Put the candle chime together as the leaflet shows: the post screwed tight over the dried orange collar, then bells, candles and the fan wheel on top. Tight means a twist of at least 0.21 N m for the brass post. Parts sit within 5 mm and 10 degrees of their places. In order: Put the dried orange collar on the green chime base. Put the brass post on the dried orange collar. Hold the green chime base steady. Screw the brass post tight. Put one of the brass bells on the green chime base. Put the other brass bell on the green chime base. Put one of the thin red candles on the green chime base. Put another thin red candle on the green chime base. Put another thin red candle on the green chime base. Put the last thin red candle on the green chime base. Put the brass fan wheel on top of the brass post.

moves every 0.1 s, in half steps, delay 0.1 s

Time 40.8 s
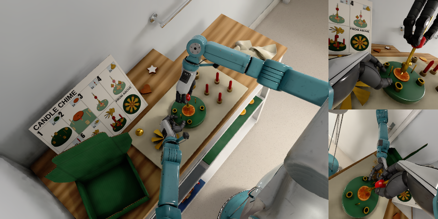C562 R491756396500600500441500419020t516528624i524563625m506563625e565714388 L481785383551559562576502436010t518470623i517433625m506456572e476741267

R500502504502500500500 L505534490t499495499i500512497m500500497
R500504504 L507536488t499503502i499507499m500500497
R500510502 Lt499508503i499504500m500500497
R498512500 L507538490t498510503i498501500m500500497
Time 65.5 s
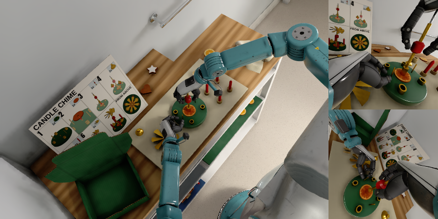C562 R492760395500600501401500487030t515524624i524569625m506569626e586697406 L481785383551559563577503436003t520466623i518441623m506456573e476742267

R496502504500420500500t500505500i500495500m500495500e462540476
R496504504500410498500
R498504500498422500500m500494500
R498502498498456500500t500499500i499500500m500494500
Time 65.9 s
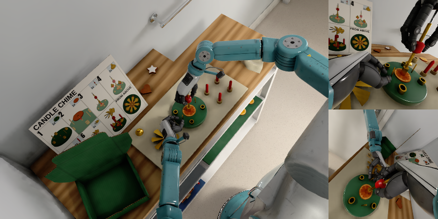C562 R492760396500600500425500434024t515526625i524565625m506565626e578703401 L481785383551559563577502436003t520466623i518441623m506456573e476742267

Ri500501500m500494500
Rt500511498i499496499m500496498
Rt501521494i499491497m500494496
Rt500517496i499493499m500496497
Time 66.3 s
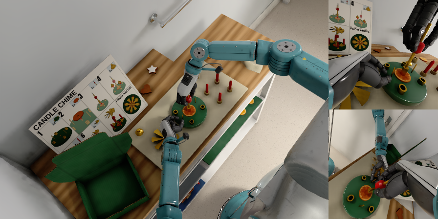C562 R492760395500600500433500426022t516526625i523564625m506563626e573704398 L481785383551559563577502436003t520467623i518441623m506456573e476742267

Ri500495499m500494497
R496502502500504500500t500518494i499493498m500491496
R496502502502534500500t501520494i499492497
R496502502502570500500
R498502504500584500500
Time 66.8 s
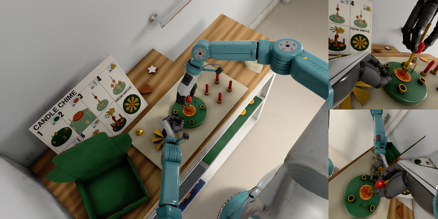C562 R492760395500600500426501432021t516527624i524563625m507563625e576704400 L481785383551559563577502436003t520467623i518441623m506456573e476742267

R498502502498582502500t502523492i498491497m499490495
R496502502498578502500t502527490i498489496m499487494
R496502500498578500500t503528490i498488496e514488507
R496502500498578500500
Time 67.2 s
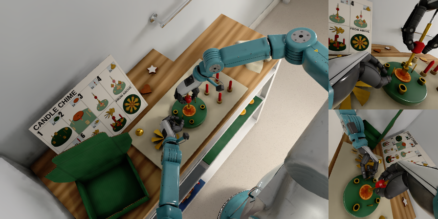C562 R492760395500600501401500484020t515528624i524563625m507563625e586700406 L481785383551559563577502436003t520467623i518441623m506456573e476742267

R496502502498582500500
R496502502500594500500
R496502502500604500500
R496502502500608500500e436512464
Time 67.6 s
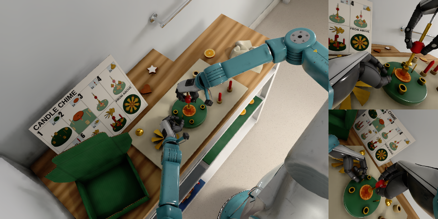C562 R492760395500600500414500552020t515528624i524562625m507563625e581702403 L481785383551559563577502436003t520467623i518441623m506456573e476741267

R496502502500610500500
R496502502500610500500
R496502502500610498500e418510433
R496502502500608498500
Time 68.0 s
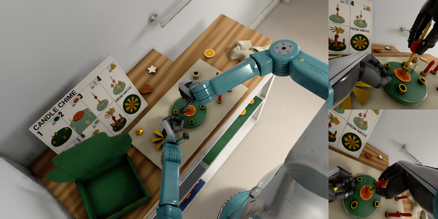C562 R492760396499600500466500594020t514528624i524562625m507563625e570704395 L481785383551559563577502436003t520467623i518441623m506456573e477741267

R496502500500598498500t503520494i499492498m499490497e423500421
R498502500500560498500t501506499i500498500m500497499
R498502500500514498500t501499500i500501500m500500499
R498502500500458498500t501498500i500501500m500501500
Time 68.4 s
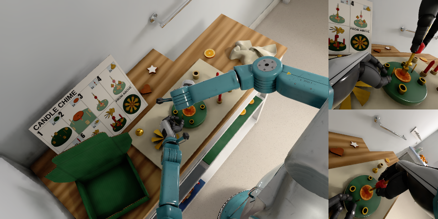C562 R491760396499600501529500596021t513528624i524563625m506564626e556705382 L481785383551559563577502436003t520467623i518441623m506456573e477741267

R498502500500416498500t501498500i500502500m500501500e558490567
R498502502500396498500t500498500i500502500m500502500
R500504500498394498500t500497500i500503500m500503500
R500504500498392498500m500502499e580484561
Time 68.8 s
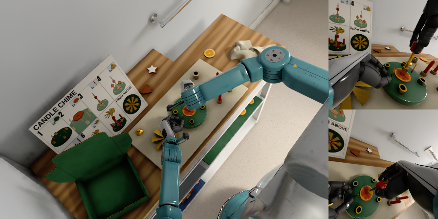C562 R491760396499600501481499598026t514525624i524565625m506566626e566703393 L481785383551559563577502436003t520467623i518441623m506456573e476741267

R500504502498392498500t500499500m500502500
R500504504498392498500t501500500i500502500
R498502504498396500500e552484529
R498502502498408500500e535472520
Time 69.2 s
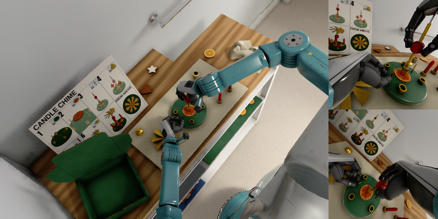C562 R492760395500600501417500556030t514523624i524567625m506569625e581700403 L481785383551559563577502436003t520467623i518441623m506456573e476742267

R498502504498420500500t500501500
R498502506498426500500i500501500
R496500506498428500500
R496502504498426500500
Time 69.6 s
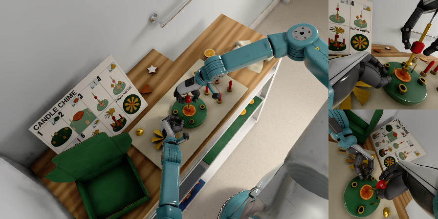C562 R492760395500600501400500497030t515524624i524569625m506569625e586697406 L481785383551559563577502436003t520467623i518441623m506456573e476742267

R496502504500422500500t500504500i500496500m500495500
R496502504500414500500t500505500e446536467
R496502502500414500500t500505500i500496500m500494500
R498504498498444500500t500499500i500496500m500494500
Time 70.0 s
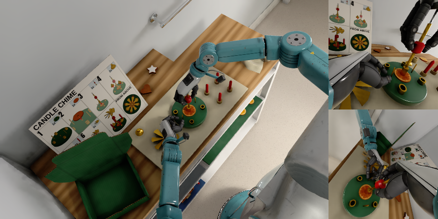C562 R492760396500600501417500444025t515526624i524567625m506566626e579703402 L481785383551559563577502436003t520467623i518441623m506456573e476742267

R498504500500488500500i500496500m500499500
R498504502502538498500i500496500
R498504504502574498500i500495500
R498502504500584500500t501511498i499497499m500494498
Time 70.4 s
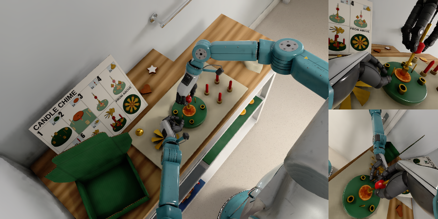C562 R492760395500600500420500440024t515524625i524563625m506564626e580704402 L481785383551559563577502436003t520467623i518441623m506456573e476742267

R498502504500580500500t502521494i498493497m499488495
R498502502500576502500t503530490i497488495m499483493e525460518
R498502502500574502500
R498502502498574500500i498487495
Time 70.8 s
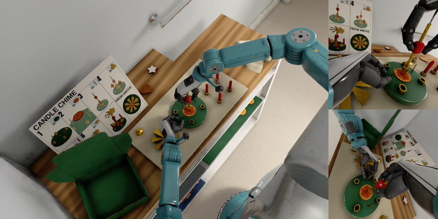C562 R492760395500600501401500487020t515527624i524562625m506563625e585699406 L481785383551559563577502436003t520467623i518441623m506456573e476742267

R496502502498576500500
R496502502498588500500
R496502502500600500500e454508477
R496502502500608500500
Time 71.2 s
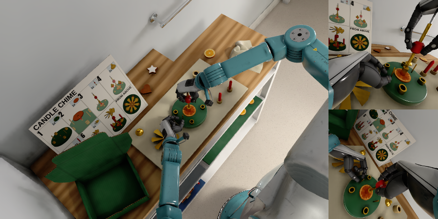C562 R492760395500600500409500542019t515528624i525561625m506563626e583698405 L481785383551559563577502436003t520467623i518441623m506456573e476742267

R496502502500610500500
R496502502500610500500e422512445
R496502502500608500500
R496500500500608498500
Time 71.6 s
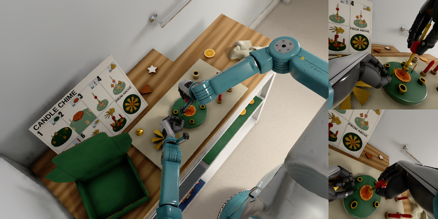C562 R492760396499600500474500597019t514528624i525561625m506563626e565701393 L481785383551559563577502436003t520467623i518441623m506456573e476742267

R498500500500602498500t504521493i498491497m499487495
R498502498500564498500t502507498i499497499m500495498
R498502498500518498500t501499500i500501500m500500499
R498502498500462500500t501498500i500501500m500501500e524492531
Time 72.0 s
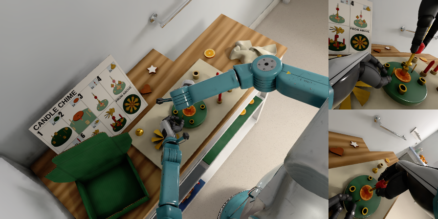C562 R492760396500600501530499595021t513527624i524562625m506564626e556704382 L481785383551559563577502436003t520467623i518441623m506456573e476742267

R498502500498418500500t501498500i500502500m500501500
R498502500498398498500t500498500i500502500m500501500
R498504500498394498500t500496500i500504500m500505499e576484569
R498504500498394498500t500498500i500504500
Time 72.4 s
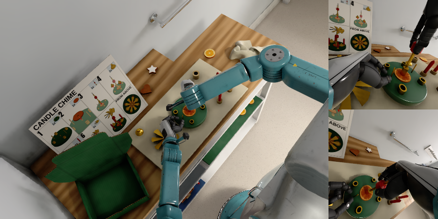C562 R491760396500600501483499598025t514525624i525564625m506566626e565702392 L481785383551559563577502436003t520467623i518441623m506456573e477741267

R500502502498394500500t501500500i499504500
R500502504498392500500m500501500e571484542
R498502504498394500500
R498500502498406500500m500499500e535474520
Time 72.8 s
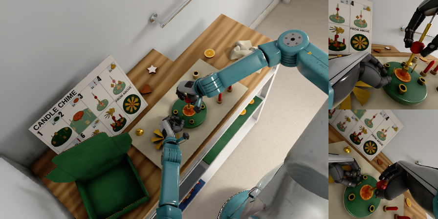C562 R492760395500600501413500549031t515524624i524569625m506570625e583697405 L481785383551559563577502436003t520467623i518441623m506456573e476741267

R498502504498420500500
R496500506498426500500
R496502506498430500500
R496502504498430500500
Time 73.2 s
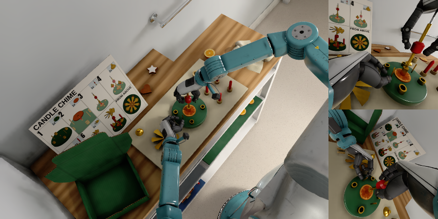C562 R492760395500600501400500499030t515524624i524569625m506569625e585695406 L481785383551559563577502436003t520467623i518441623m506456573e476742267

R496502504500426500500t500503500i500498500m500497500
R496502504500416500500t500505500i500496500m500495500e454548469
R496504502500410500500
R498504500498438500500t500499500i500496500m500495500
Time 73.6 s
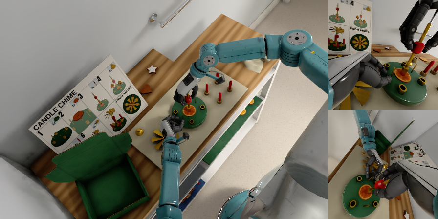C562 R492760396500600501415500447027t515526624i524567625m506567625e580702403 L481785383551559563577502436003t520467623i518441623m506456573e476742267

Ri500496500m500495500
Ri500496500m500495500
R498504502i500496500m501500500
Rt500506499i500499500m500498499
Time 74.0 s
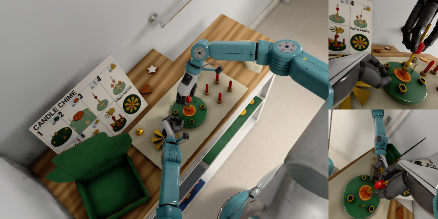C562 R492760395499600499432499426024t515524625i524563625m506562626e573704398 L481785383551559563577502436003t520467623i518441623m506456573e476742267

Rt501517496i499495498m500493497
Rt502527492i498490496m499488495
R498502504500498500500t502521494i498491497m500490496
R498502502500500500500t502522493i498490497m499488495
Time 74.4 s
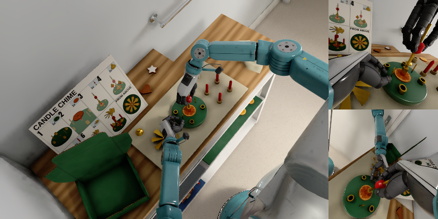C562 R492760395500600500432500426021t515526624i524562625m506562625e573704398 L481785383551559563577502436003t520467623i518441623m506456573e476742267

R498502502500516500500t502523493i498489497
R498502502500536500500
R498502502500546500500i499489496
R496502502498548500500
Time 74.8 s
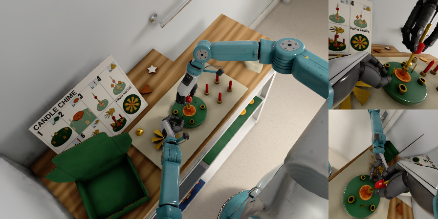C562 R492760395500600500424500435020t515527624i523562625m505561625e577705400 L481785383551559563577502436003t520467623i518441623m506456573e476742267

R496502502498548500500
R498502502500546500500e525480516
R498502502500530500500t504524493
hold
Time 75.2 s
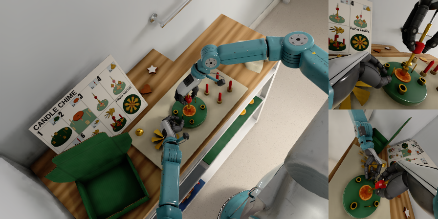C562 R492760395500600500407500464020t514527624i524561625m505561625e584702404 L481785383551559563577502436003t520467623i518441623m506456573e476742267

R496502502498502500500t505526491m500487494
Rt506529489i497488495m500486493
Rt506532488i497486495m500484493
Rt506533487i497485494m500483492
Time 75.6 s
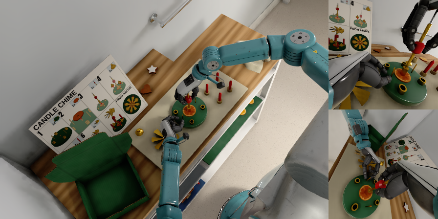C562 R492760395499600500405499469019t514527624i524561625m506561625e584702405 L481785383551559563577502436003t520467623i518441623m506456573e476741267

hold
R498502502500508500500
R498502500500526500500
R498502500500540500500
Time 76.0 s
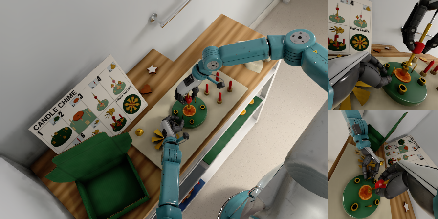C562 R492760396499600500404499471019t515527624i524561625m508561625e585701405 L481785383551559563576502436003t520467623i518441623m506456573e476741267

R498502500498546500500
R496502500498546500500
R496502500500546500500
R496502500500546500500
